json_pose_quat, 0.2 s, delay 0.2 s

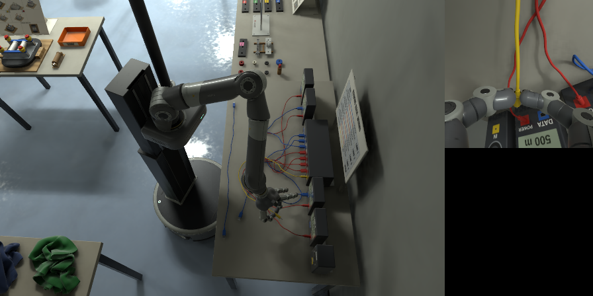R 633 -104 81, 43 -4 -90, 26 96 8, 4, tips 0 -16 159, 30 125 156, 0 11 161, -30 126 156. Base. Camera 731 -588 1507, -30 42 -86, 89 45 -8
{"arm": {"position": [0.633, -0.104, 0.081], "rotation": [0.223, 0.139, 0.965, 0.010], "gripper": 0.004, "thumb": [0.000, -0.016, 0.159], "index": [0.030, 0.125, 0.156], "middle": [0.000, 0.011, 0.161], "ring": [-0.030, 0.126, 0.156]}, "base": [0.000, 0.000, 0.000]}

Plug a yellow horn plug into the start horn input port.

{"arm": {"position": [0.696, -0.166, 0.082], "rotation": [0.223, -0.004, 0.974, 0.039], "gripper": 0.000, "thumb": [0.000, -0.009, 0.154], "index": [0.030, 0.126, 0.156], "middle": [0.000, -0.001, 0.154]}}
